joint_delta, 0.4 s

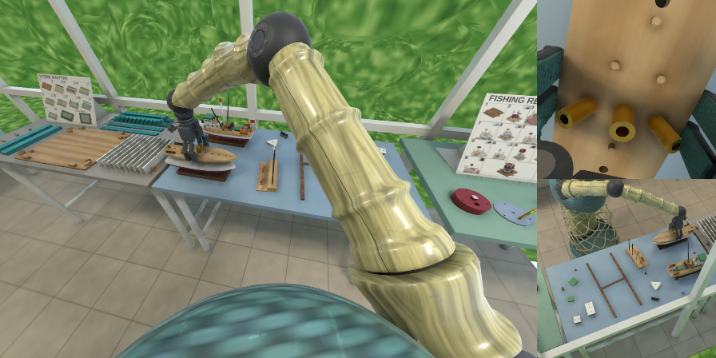R joints 121 -11 38 65 -31 -62 -23, 846 198 913, 1 -1 -100, 93 -37 1, 101. Torso joints 557. Base. Camera 130 -12 1409, 70 -12 -71, -16 -99 0

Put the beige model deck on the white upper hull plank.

R496493500506501512507490 B500500500
